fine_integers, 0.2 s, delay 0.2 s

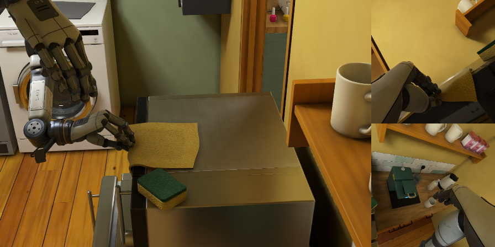R 436 43 327, 0 0 -100, 100 0 0, 96, tips 15 -12 123, 21 106 124, 4 106 125, -13 107 122, -28 104 102. L 273 292 7, 65 53 -54, -42 -35 -84, 2, tips 14 -36 126, 22 -53 126, 4 -53 127, -13 -48 122, -27 -48 109. Camera 1088 -380 700, -58 63 -52, 74 67 -2
43601,4300,32718,-22226,-22194,-4,9600,1492,-1201,12307,2112,10563,12425,393,10632,12533,-1256,10667,12163,-2816,10435,10224,27269,29174,743,-19814,9304,-5124,191,1421,-3613,12606,2210,-5274,12641,413,-5334,12708,-1280,-4795,12218,-2718,-4841,10925

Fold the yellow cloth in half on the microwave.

43640,4316,32706,-22226,-22193,1,9600,1492,-1200,12307,2113,10562,12425,393,10631,12533,-1256,10666,12164,-2816,10434,10224,27621,29410,2248,-22333,9784,-3529,0,1594,-5050,12206,2084,-4426,12349,452,-4791,12438,-1260,-4764,12186,-2755,-4918,10923
